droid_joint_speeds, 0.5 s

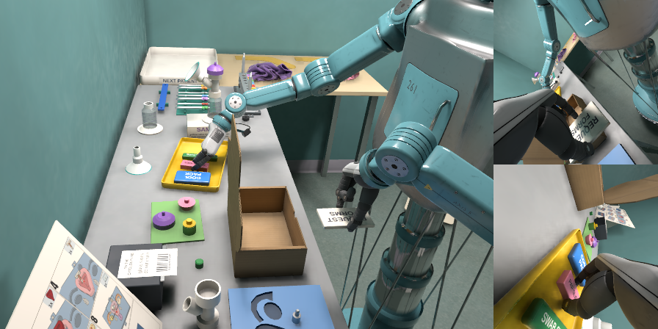R joints 37 29 -31 48 83 -38 -107, 599 -326 19, 54 -19 -82, 34 94 0, 15, tips 15 26 124, 15 68 125, 6 44 68. L joints 25 52 -25 123 84 -79 -51, 352 199 213, 17 -1 -99, 7 100 0, 34, tips 15 -12 125, 16 -79 126, 6 -44 66. Torso joints 480. Base. Camera 681 766 684, -19 -84 -52, -98 18 6

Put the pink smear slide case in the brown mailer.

[-0.02, 0.08, -0.03, 0.18, -0.09, -0.02, 0.20, 1.00, 0.000, 0.000, 0.000, 0.000, 0.000, 0.000, 0.000, 0.000, -0.007, 0.00, 0.00, 0.00, 0.00, 0.00, 0.00, 0.00, 0.80, 0.000, 0.000, 0.000, 0.000, 0.000, 0.000, 0.000, 0.000, 0.000, 0.000, 0.000, 0.000, 0.000]
